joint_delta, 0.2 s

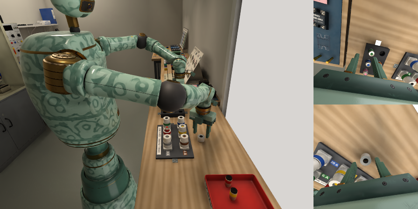R joints 81 22 -101 70 108 -84 -147, 534 -141 52, 0 0 -100, 66 -75 0, 54. L joints 98 29 -119 80 -102 75 -166, 530 200 107, 0 0 -100, -21 -98 0, 38. Torso joints 403. Base. Camera 234 -763 563, 13 88 -46, 98 -18 -6

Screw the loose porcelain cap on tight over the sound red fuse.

R486490501481490510489500 L500500500499500500500500 B500500500
